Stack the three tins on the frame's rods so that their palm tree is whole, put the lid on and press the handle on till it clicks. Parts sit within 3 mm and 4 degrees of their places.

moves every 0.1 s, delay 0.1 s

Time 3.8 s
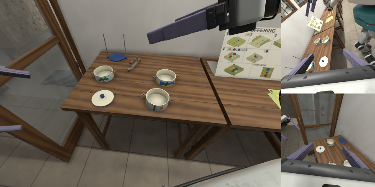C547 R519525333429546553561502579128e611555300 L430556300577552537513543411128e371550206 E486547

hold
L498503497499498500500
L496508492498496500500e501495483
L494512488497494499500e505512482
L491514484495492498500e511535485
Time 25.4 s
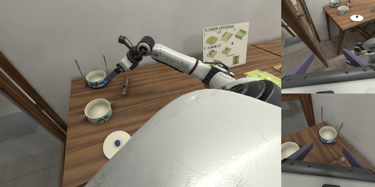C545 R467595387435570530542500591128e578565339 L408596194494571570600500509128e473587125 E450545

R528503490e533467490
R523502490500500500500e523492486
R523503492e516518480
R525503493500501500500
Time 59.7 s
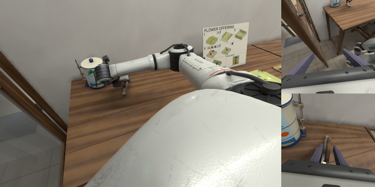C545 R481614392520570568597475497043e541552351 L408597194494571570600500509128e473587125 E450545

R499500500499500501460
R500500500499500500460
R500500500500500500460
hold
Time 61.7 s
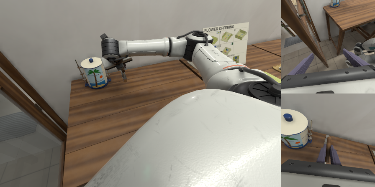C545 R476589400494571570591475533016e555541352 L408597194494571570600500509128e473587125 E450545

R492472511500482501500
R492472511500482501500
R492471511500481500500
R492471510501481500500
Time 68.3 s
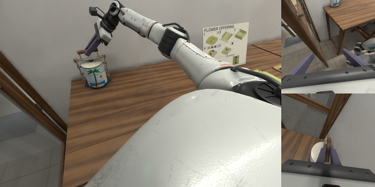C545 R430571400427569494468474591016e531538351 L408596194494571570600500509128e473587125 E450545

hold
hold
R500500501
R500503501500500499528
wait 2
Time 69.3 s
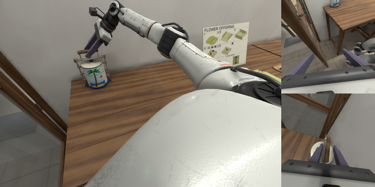C545 R430572401428569494468474591044e531538351 L408596194494571570600500509128e473587125 E450545

R506491500
R514481501
R525473502
R535470502
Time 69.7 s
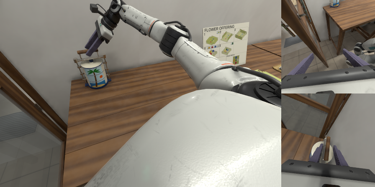C545 R433568401428569495468474591044e533537352 L408596194494571570600500509128e473587125 E450545

R543472503
R546477503500500500500
R542481502
R535484502
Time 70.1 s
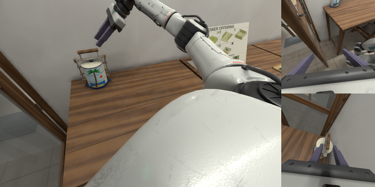C545 R451556402428569495469474591044e547534353 L408596194494571570600500509128e473587125 E450545

R524489502
R514494501
R506497500
hold
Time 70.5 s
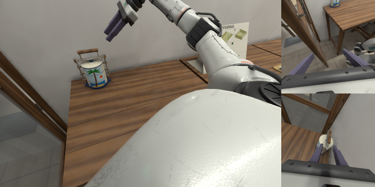C545 R462551403428569495469474591044e555532352 L408596194494571570600500509128e473587125 E450545

hold
hold
hold
hold
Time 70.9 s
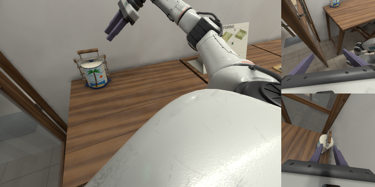C545 R463550403428569495468474591044e555532352 L408596194494571570600500509128e473587125 E450545

hold
hold
hold
hold
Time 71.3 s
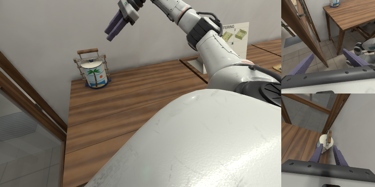C545 R463550403428569495468474591044e555532352 L408596194494571570600500509128e473587125 E450545

done
